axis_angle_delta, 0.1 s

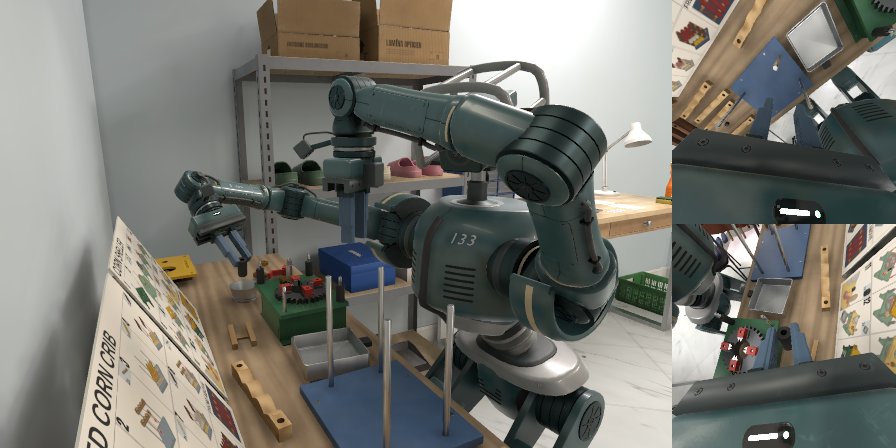R 439 -258 189, -29 69 -66, 95 27 -13, 19. L 331 30 289, 1 0 -100, -86 -50 -1, 30. Base. Camera 675 608 455, -46 -86 -22, -88 48 -2

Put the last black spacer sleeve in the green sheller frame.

right position: -2.1 1.7 0.4; rotation: 0.43 -0.01 0.90 9.4; gripper: 0.0
left position: 0.0 0.0 0.0; rotation: -0.88 -0.47 -0.05 0.1
base: 0.0 0.0 0.0
